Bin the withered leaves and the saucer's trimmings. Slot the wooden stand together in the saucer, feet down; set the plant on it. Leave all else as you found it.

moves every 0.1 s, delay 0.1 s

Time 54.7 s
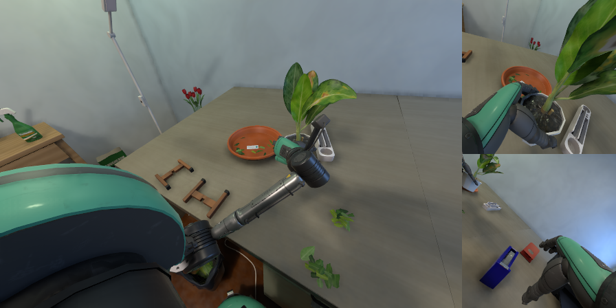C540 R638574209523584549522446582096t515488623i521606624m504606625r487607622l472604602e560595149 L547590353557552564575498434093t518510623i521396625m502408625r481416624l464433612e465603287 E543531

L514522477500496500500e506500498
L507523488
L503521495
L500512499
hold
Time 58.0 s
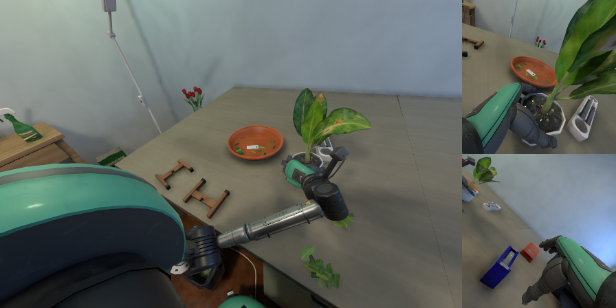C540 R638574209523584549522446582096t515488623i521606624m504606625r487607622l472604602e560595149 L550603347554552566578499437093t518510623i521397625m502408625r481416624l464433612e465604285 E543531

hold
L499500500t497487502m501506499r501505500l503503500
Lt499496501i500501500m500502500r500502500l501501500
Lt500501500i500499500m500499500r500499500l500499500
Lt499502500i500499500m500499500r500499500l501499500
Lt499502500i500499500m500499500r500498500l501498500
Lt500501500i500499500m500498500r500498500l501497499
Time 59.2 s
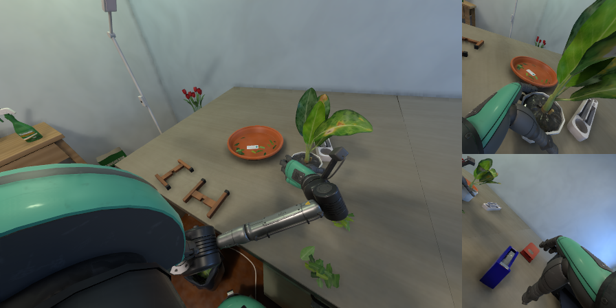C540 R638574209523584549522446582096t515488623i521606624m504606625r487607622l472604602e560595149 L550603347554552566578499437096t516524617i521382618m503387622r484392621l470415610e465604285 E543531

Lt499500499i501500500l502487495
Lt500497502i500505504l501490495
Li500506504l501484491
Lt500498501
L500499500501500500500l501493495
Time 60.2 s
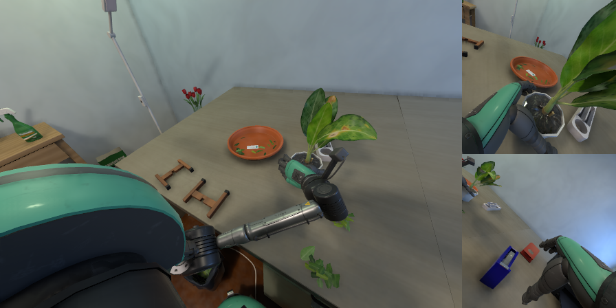C540 R638574209523584549522446582096t515488623i521606624m504606625r487607622l472604602e560595149 L550603347554552566578499437096t515523617i521383618m504383619r487383615l472386595e465604285 E543531

L500500500
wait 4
L493498491
L485497481
L478496473
L476494470
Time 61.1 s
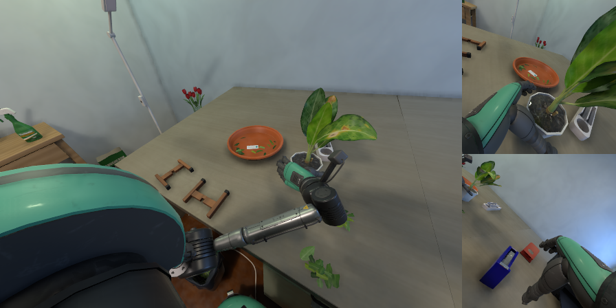C540 R638574209523584549522446582096t515488623i521606624m504606625r487607622l472604602e560595149 L546602342554552566578500437096t515523617i521383618m504383619r487383615l472386595e460606281 E543531

L474490468e480506477
L473487467e481505476
L477486473
L484489481
L492494490
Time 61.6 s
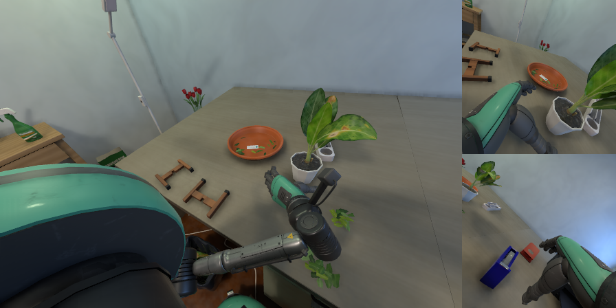C540 R638574209523584549522446582096t515488623i521606624m504606625r487607622l472604602e560595150 L534597326554552566578500437096t515523617i521383618m504383619r487383615l472386595e451608273 E543531

hold
hold
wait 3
Lt500499500i500502501
L500500500499500500500t500496503i500505504m500503502r500501501l500501500
Lt500492505i500509506m500507504r500505504l500503503
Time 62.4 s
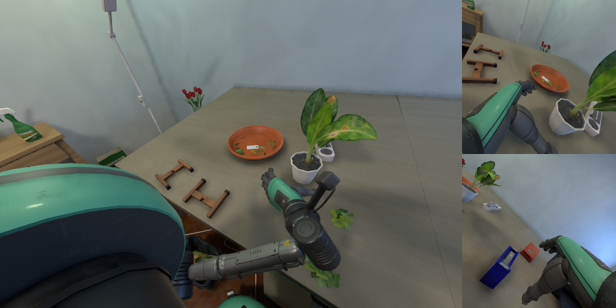C540 R638574209523584549522446582096t515488623i521606624m504606625r487607622l472604602e560595149 L532596325554552566578500437096t515523617i521384618m504383619r487383615l472386595e450608272 E543531

Lt500490505i500509505m500509505r500508505l500505504
Lm500508504r500509505l500506505
hold
Ll500505503
hold
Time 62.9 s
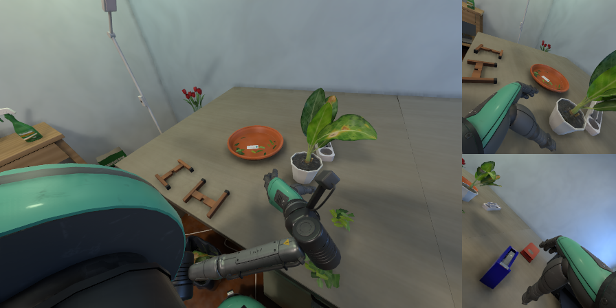C540 R638574209523584549522446582096t515488623i521606624m504606625r487607622l472604602e560595149 L532596325554552566578499437096t515512623i521394624m504394625r487393621l472394601e450608272 E543531

L499499502501500501500t500493501i500503501m500503500r500504500l500503502
L497495510504501507500t500488501i500508501m500509500r500509500l500506503e499500498
L494490520508503514500t500485501i500511501m500512500r500513500l501508505e497499504
L490487531511506523500t500487500i500513500m500512500r500513500
L486484541514508531500t500488500i500512500m500512500r500513500l500504502
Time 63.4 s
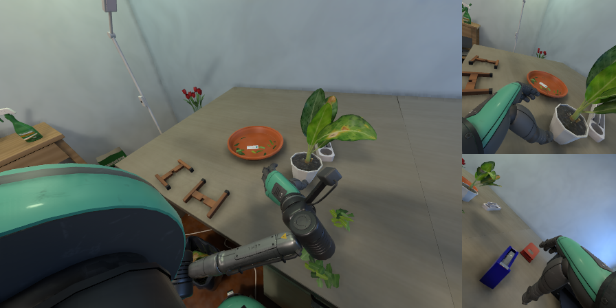C540 R638574209523584549522446582096t515488623i521606624m504606625r487607622l472604602e560595150 L530593333547555569572520434074t515496624i521407625m504406625r487407621l472403606e449607276 E543531

L482484545513510535500t500487500i500512500m500512500r500513500l500507503
L478487544510511536500t500488500i500512500m500512500r500512500l500512503e466478541
L474492541507513537500t500495500i500511500m500511500r500506500l500516502e457472539
L471497538505514537500t500498500i500505500m500505500r500505500l500512500e452465534
L470503534501515534500t500498500i500503500m500504500r500504500l500503500e449460527
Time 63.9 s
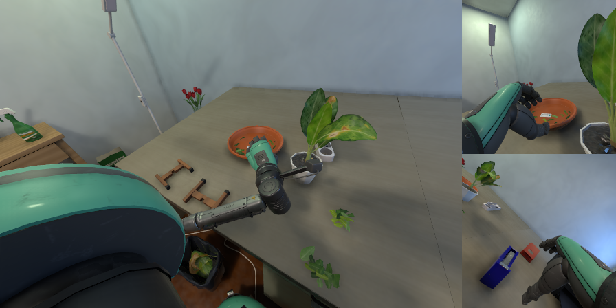C540 R638574209523584549522446582096t515488623i521606624m504606625r487607622l472604602e560595149 L517588355522567571526566430044t515483624i521424625m504424625r487422621l472421609e430594296 E543531

L471507529498514530500t501491499i500505500r500503500l500502500e453456521
L478519523498510522500t501500500i500502500e466466512
L487529518499506513500t500495499i500504499m500502499e481481504
L495531513499503505500t500503500i500498500m501500500
L499524508m500499500
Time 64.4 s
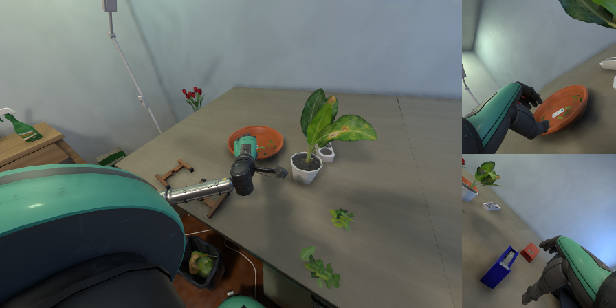C540 R638574209523584549522446582096t515488623i521606624m504606625r487607622l472604602e560595149 L507599367509574567490567427035t515478624i521428625m504426625r487425621l472423609e415580301 E543531

L500513503500500500500m500499501
hold
hold
L500500500
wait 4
L501507503
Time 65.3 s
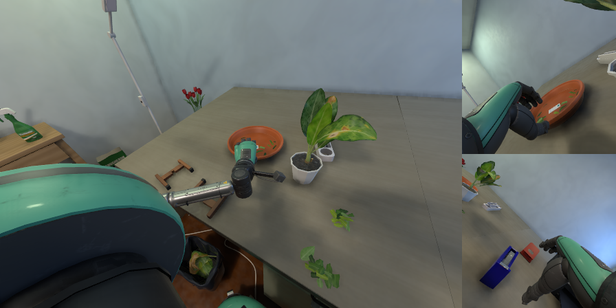C540 R638574209523584549522446582096t515488623i521606624m504606625r487607622l472604602e560595149 L507602368509574567490567427040t515481624i521426625m504425626r487425621l472423609e415581300 E543531

L502514506
L503518508
L503519509499500500500
L503518508
L502515507
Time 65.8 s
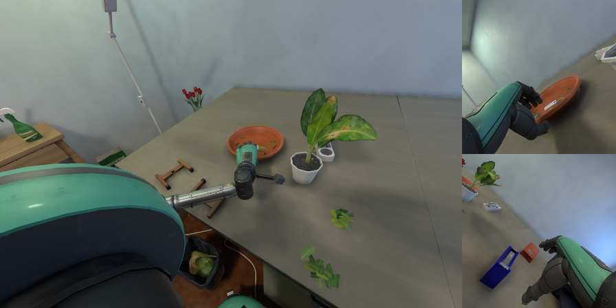C540 R638574209523584549522446582096t515488623i521606624m504606625r487607622l472604602e560595149 L508610372509574566490567426040t515481624i521426625m504425626r487425621l472423609e418585299 E543531

L501509504
L500502501
hold
hold
L500500500t500498501i500503500m500504500r500503500l500502500
L500501500t500496501i500505500m500506500r500505500l500504500
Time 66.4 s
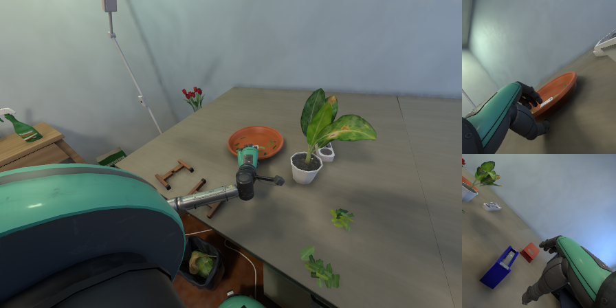C540 R638574209523584549522446582096t515488623i521606624m504606625r487607622l472604602e560595149 L508613373509575566490567426039t515480624i521426625m504426626r487426621l472424609e419586299 E543531

Lt500495500i500505500m500506500r500505500l500505500
L500501500t500494500i500505500m500506500r500505500l500505500
Lt500495500i500505500m500506500r500505500l500505500e499498503
L500501500t500495500i500505500m500506500r500505500l500505500
Lt500495500i500505500m500506500r500505500l500505500
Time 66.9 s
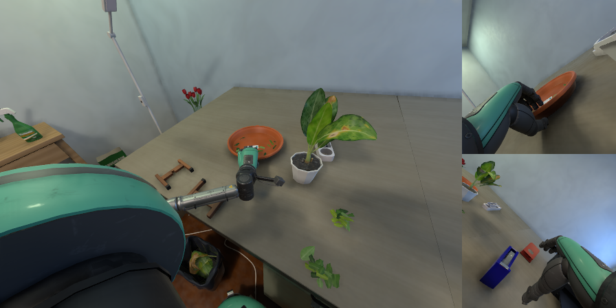C540 R638574209523584549522446582096t515488623i521606624m504606625r487607622l472604602e560595149 L508614373509575566490567426022t516472625i521435625m504436626r487434621l472432609e419585299 E543531

L499500500t499495500i500505500m500506500r500505500l501506500
Lt499495500i500506500m500506500r500505500l501506500
L499501500t500495500i500506500m500506500r500499500l500506500
L500502500t500495500i500506500m500506500r500499500l500505500
Lt500494500i500506500m500501499r500498500l500506500
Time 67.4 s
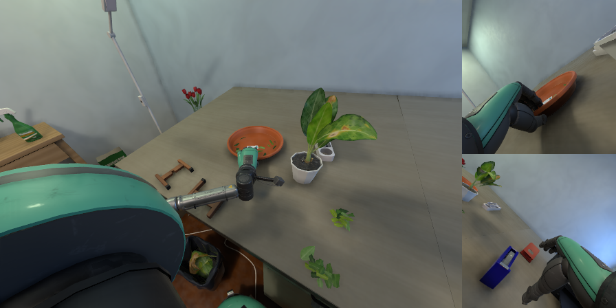C540 R638574209523584549522446582096t515488623i521606624m504606625r487607622l472604602e560595149 L508614373509574566490567426006t515465625i521443626m504445627r487437622l472441610e419585299 E543531

L500501500500500501500t500494500i500506500l500501500
L500502500t500494500i500501500m500500499
L500503500500500500500t501492497i500507497m500504499r500502499l501503499
Lt501491496i500508496m500505498l501502499
Lt501490496i499510497m500507498
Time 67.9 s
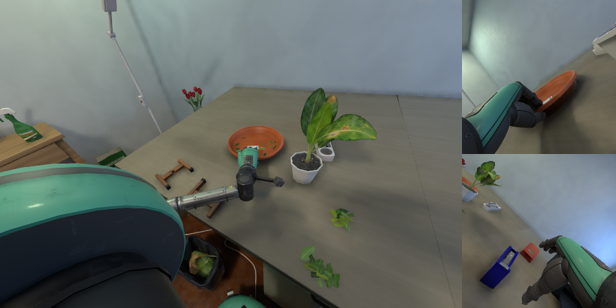C540 R638574209523584549522446582096t515488623i521606624m504606625r487607622l472604602e560595149 L508614373508574567490567427000t515461625i521446626m504445626r487438621l472441610e419585300 E543531

Lt501488496
Lt501487496i499509497
Lt501486495i500510496
Lt502485495
Lt502484494i499511496m501506497
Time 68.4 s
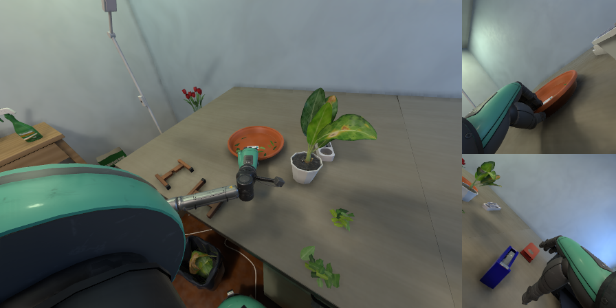C540 R638574209523584549522446582096t515488623i521606624m504606625r487607622l472604602e560595149 L508614373508574567490567427000t515460624i522447626m503446626r487438621l472441609e419585300 E543531

Lt502483493
Lt502482493i498512495m501507497
Lt502481493i498513495r500501500
Lt502480492
L500501500500500499500t502479491i499514494m500508496
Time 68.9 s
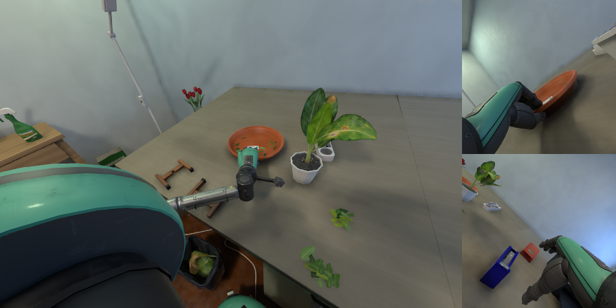C540 R638574209523584549522446582096t515488623i521606624m504606625r487607622l472604602e560595149 L508614373508574567489567427000t515460624i520447626m504446626r487439621l472441609e419585300 E543531

L500496499503500499500
L499490499507500499500t503477490i500515494r500501500
L499482499508500498500t503476490
L499477499507500498500t503475489i499516493m501509496r500502500l500501500
L500472500505500499500t503474488i498518492
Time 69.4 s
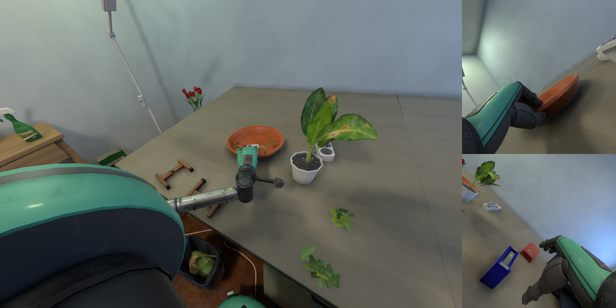C540 R638574209523584549522446582096t515488623i521606624m504606625r487607622l472604602e560595149 L508608373510567573491574433000t515460624i521446626m504447626r487439621l473443609e418585299 E543531

L500471500t503473487m501510495r501503499
L500474500t504472487i501519492l500501500e497491507
L499478500t505471486r500502499e498492507
L500487500501500500500t505470485i502520491e499496504
hold
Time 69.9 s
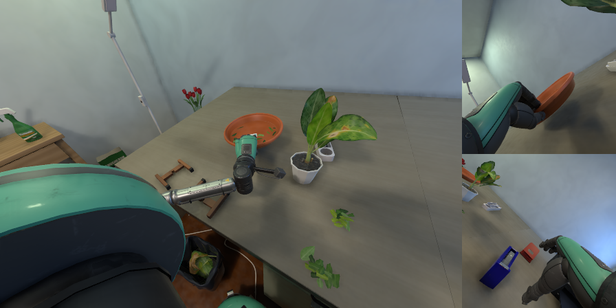C540 R638574209523584549522446582096t515488623i521606624m504606625r487607622l472604602e560595149 L508596373510566575491575435000t515459624i519446626m504447626r488442620l473444609e417581302 E543531

Lt504469484i500521490m501511494l500501500
Lt503467483
hold
Lt503466482i498522490r501503499l501501500
Lt504465481i498523489
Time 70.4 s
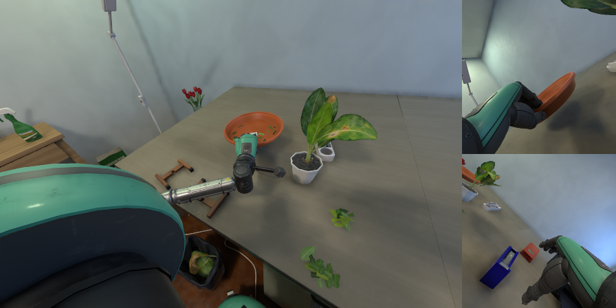C540 R638574209523584549522446582096t515488623i521606624m504606625r487607622l472604602e560595149 L508596373510566575491575435000t515459624i521446626m503447626r488441620l472445609e417581302 E543531

L500499499501500500500t504464480i498524488m502512493
hold
Lt504463479i498525488l500501500
Lt504462478i497525487m502513493
Lt504461477i497526487l500502499
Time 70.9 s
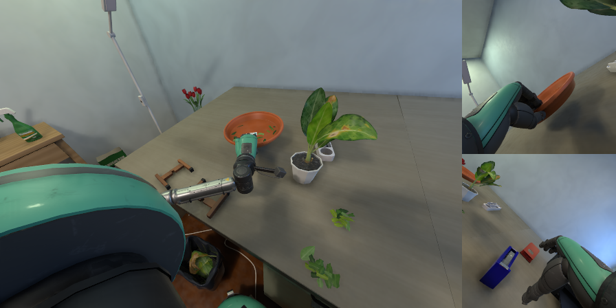C540 R638574209523584549522446582096t515488623i521606624m504606625r487607622l472604602e560595149 L508596373510566575491576435000t516459624i521446626m503448626r488442620l473446609e417582302 E543531

B496503506
Lt504460476i497527486m503513492 B489509517
B480515529
B472521540
B466526550
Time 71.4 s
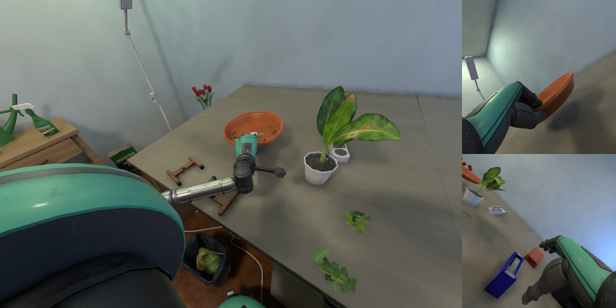C540 R637574209523584549522446582096t515488623i521606624m504606625r487607622l472604602e560595149 L508596373509566575491575435000t516459624i521446626m502448625r488442620l472446609e416582302 E543531

B461529557
B457531562
B455532565
B454532566
B455531564
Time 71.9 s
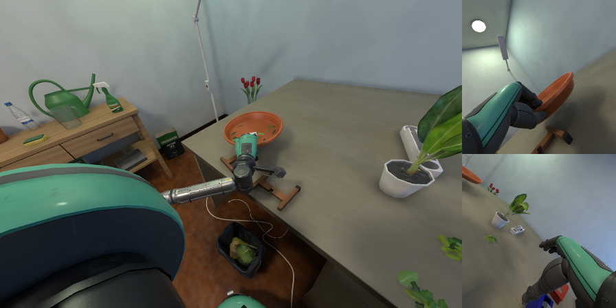C540 R638574209523584549522447582096t515488623i521606624m504606625r487607622l472604602e560595149 L508596373510566575491575435000t516459624i521446626m502448625r488442620l472446608e417581301 E543531

B459530560
B464527554
B470522545
Lt503460476m503514492 B477517535
B485512523
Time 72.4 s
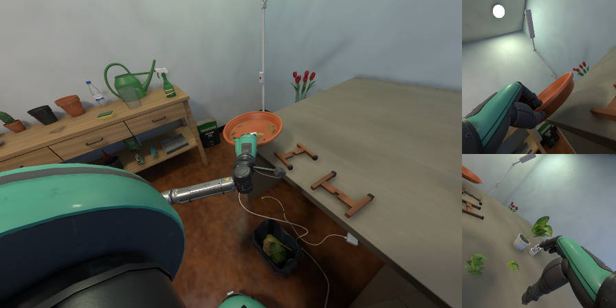C540 R638573209523584549521446582096t515488623i521606624m504606625r487607622l472604602e561595149 L508596373510566575491576435000t516459624i521446626m503448625r488442620l472446608e418581302 E543531

L502499500 B492506511
hold
B500500501
B499501502
B498502504
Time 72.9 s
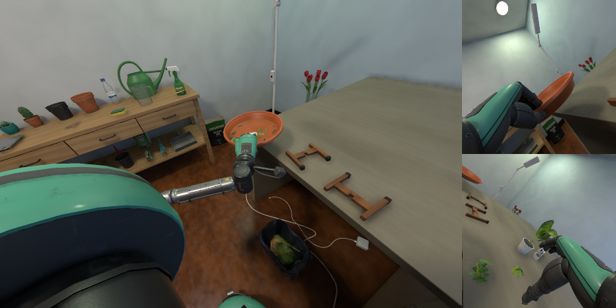C540 R637574209523584549522446582096t515488623i521606624m504606625r487607622l472604602e559595149 L508596373510566575491576435000t516459624i521446626m505448626r488442620l473446608e416581302 E543531

B497503505
B496504506
B495504506
B495504507
B494504509
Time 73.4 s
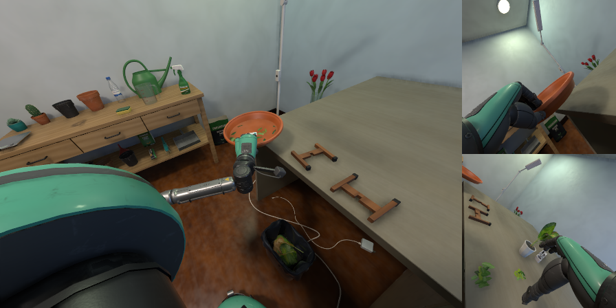C540 R638574209523584549522446582096t515488623i521606624m504606625r487607622l472604602e560595149 L508596373510566575491576435000t516459624i521446626m505448626r488442620l473446608e417581302 E543531

B493505510
B493506510
B493506510
B493506511
B492506512
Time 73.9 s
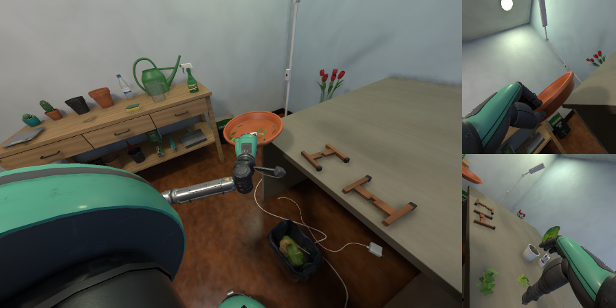C540 R638574209523584549522446582096t515488623i521606624m504606625r487607622l472604602e560595149 L508596373510566575491576435000t516459624i521446626m505448626r488442620l473446608e417581302 E543531

B492507513
B491507513
B491507513
B491506513
Lt502461477i497528485m500513492l501500500 B492507513
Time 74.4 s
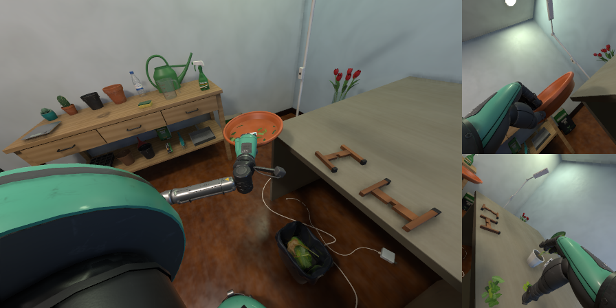C540 R638574209523584549522446582096t515488623i521606624m504606625r487607622l472604602e560595149 L508596373510566575491576435000t516459624i521446626m505448626r488442620l473446608e417581302 E543531

B492507513
B492507513
Lm496512493 B491506512
B492506512
B492506512
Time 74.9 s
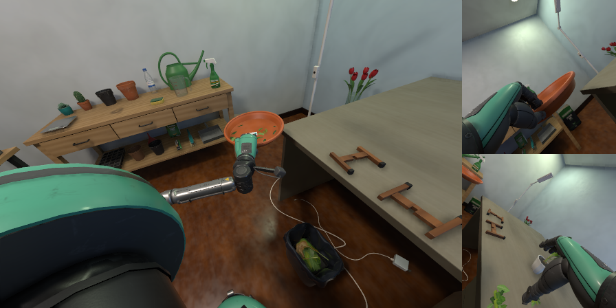C540 R638574209523584549522446582096t515488623i521606624m504606625r487607622l472604602e560595149 L508596373510566575491576435000t515459624i522447626m503448626r488442620l473446609e417581302 E543531

Lm502514492r500503499 B493506511
Lm503515491 B493506510
B494505510
Lm498513493 B494505509
B494504508
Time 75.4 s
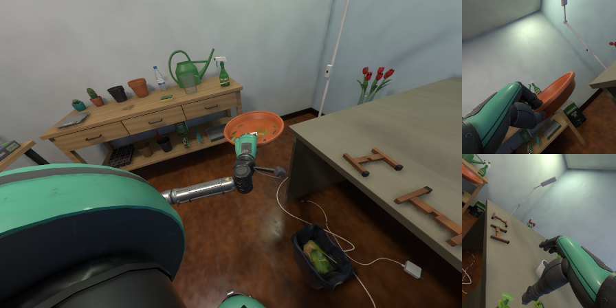C540 R638574209523584549522446582096t515488623i521606624m504606625r487607622l472604602e560595149 L508596373510566575491576435000t515459624i522447626m504448626r488442620l473446609e417581302 E543531

Lm501514492 B495504507
Lm504515491 B496503506
B497503505
Lm501514492 B498502504
B498501503
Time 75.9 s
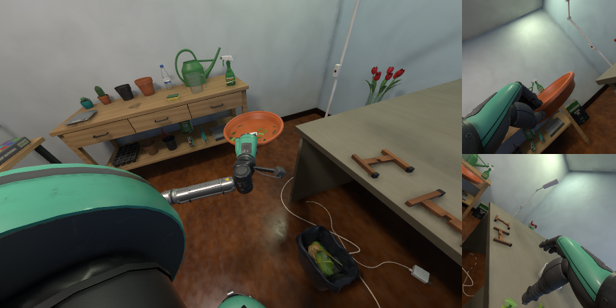C540 R638574209523584549522446582096t515488623i521606624m504606625r487607622l472604602e560595149 L508596373510566575491576435000t516459624i521447626m505448626r488442620l473446609e417581302 E543531

hold
hold
hold
hold
hold
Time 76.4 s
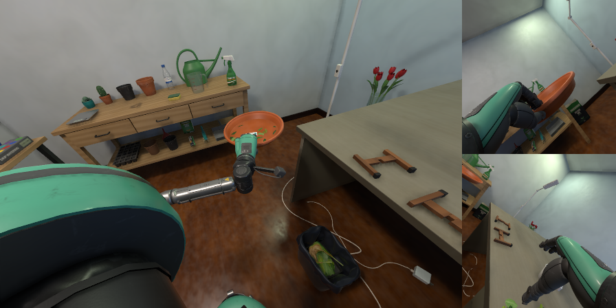C540 R637574209523584549522446582096t515488623i521606624m504606625r487607622l472604602e560595149 L508596373510566575491576435000t516459624i522447626m506448626r488442620l473446609e417581302 E543531

hold
hold
hold
hold
hold
hold
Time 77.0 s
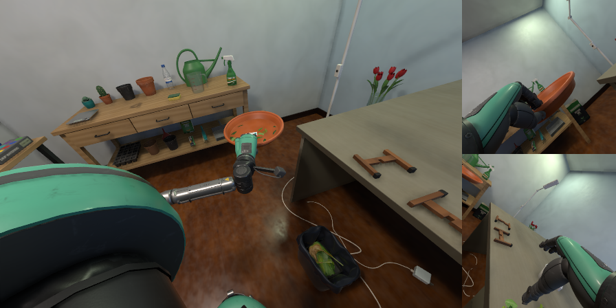C540 R638574209523584549522446582096t515488623i521606624m504606625r487607622l472604602e560595149 L508596373510566575491576435000t516459624i522447626m506448626r488442620l473446609e417581302 E543531

hold
hold
hold
hold
hold
hold
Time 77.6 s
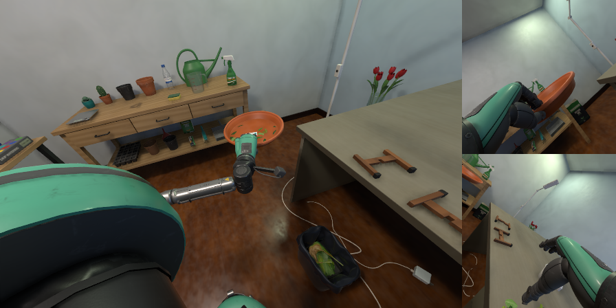C540 R638574209523584549522446582096t515488623i521606624m504606625r487607622l472604602e560595149 L508596373510566575491576435000t516459624i522447626m506448626r488442620l473446609e417581302 E543531

hold
hold
hold
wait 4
E492503
E469513
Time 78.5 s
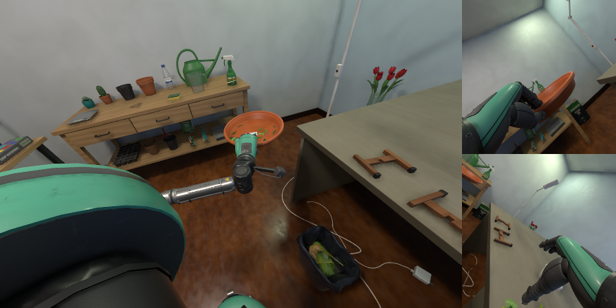C540 R638574209523584549522446582096t515488623i521606624m504606625r487607622l472604602e560595149 L508596373510566575491576435000t516459624i522447626m506448626r488442620l473446609e417581302 E543531

E436528
E403542
E381551
E375553
E387548
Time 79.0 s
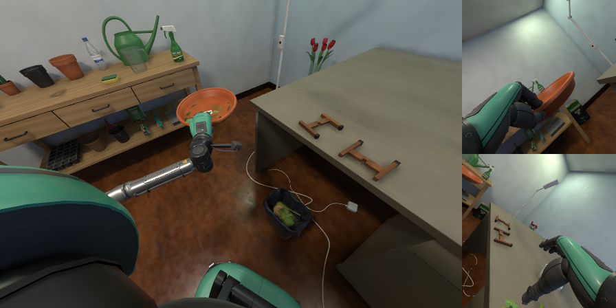C553 R634569267502584554488446584096t515488623i521606624m504606625r487607622l472604602e586591182 L449591366479566573517576437000t516459624i522447626m506448626r488442620l473446609e394577265 E520542

E415537
hold
hold
hold
hold
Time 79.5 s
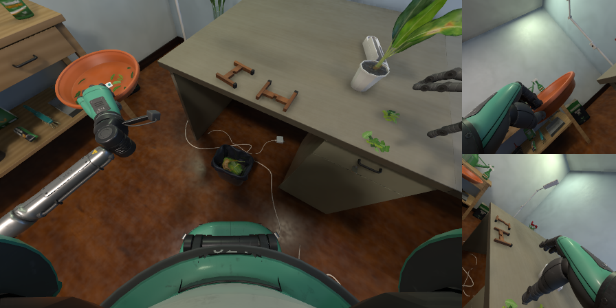C562 R612566313483584551459446574096t515488623i521606624m504606625r487607622l472604602e597588217 L405588343455566561538576447000t516459624i522447626m506448626r488442620l473446609e388574228 E499550

Lt502462478m499514491r500504499
hold
hold
Rt502501500i500501499
Rt527518502i501506497m500506499r500502499
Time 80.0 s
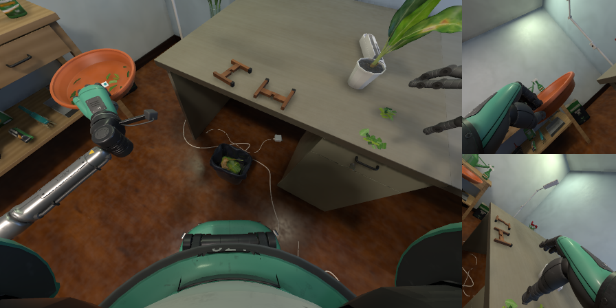C562 R611566314483584551459446574096t515488623i521606624m504606625r487607622l472604602e597588217 L404588342455566561538576447000t516459624i522447626m505448625r488443621l473446609e388574228 E499551

Rt554548492i503523488m500519496r499511496l498503498
Rt555575473i504530481m500533488r497525488l495507495
Rt523587456i504525480m500533484r496528484l491514489
Rt487570460m501521486l491515486
Rm501510491r498510491l493511489
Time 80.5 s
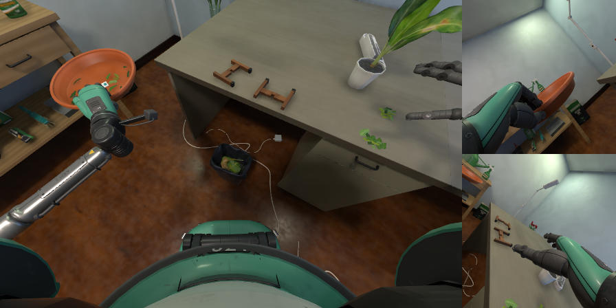C562 R611566314483584551459446574048t579578589i526637604m504644611r484635608l465614595e597588217 L404588342455566561538576447000t516459624i522447626m505448625r488443621l473446609e388574228 E499551

Rt488512493i500501499m500506494r499505495l497504495 Lr501505498
Rt495497504i495486513m499488509r500498501
Rt495483511i491454527m499442520r501466518l501486510
Rt486469512i492425524m501404495r505419508l508448512
Rt475459504i497426509m502417459r507409467l514426485
